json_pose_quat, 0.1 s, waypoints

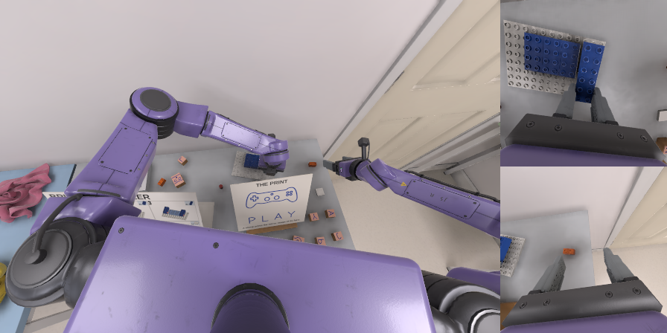R 479 -285 106, 58 21 -79, 33 -94 0, 72. L 429 -30 56, 14 0 -99, -2 -100 0, 30. Base. Head 8 64. Camera 111 8 728, 43 6 -90, 14 -99 0
{"right": {"position": [0.479, -0.285, 0.106], "rotation": [0.057, -0.932, -0.157, -0.322], "gripper": 0.072}, "left": {"position": [0.429, -0.030, 0.056], "rotation": [0.000, -0.998, 0.010, -0.069], "gripper": 0.030}, "base": [0.000, 0.000, 0.000], "head": [0.141, 1.118]}

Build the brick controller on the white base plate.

{"right": {"position": [0.480, -0.284, 0.105]}, "left": {"position": [0.430, -0.028, 0.046], "rotation": [0.000, -0.998, 0.014, -0.069], "gripper": 0.021}}
